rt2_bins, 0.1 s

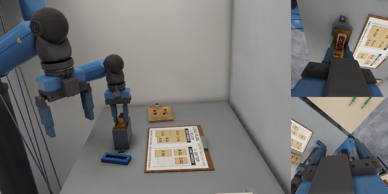R 650 1 293, 0 0 -100, 0 -100 0, 94. L 433 315 111, 0 0 -100, 76 65 0, 34. Base. Camera 1179 -246 557, -68 64 -36, 71 70 -9

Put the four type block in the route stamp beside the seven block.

0 128 128 128 128 128 128 0 128 128 134 128 128 128 163 128 128 128
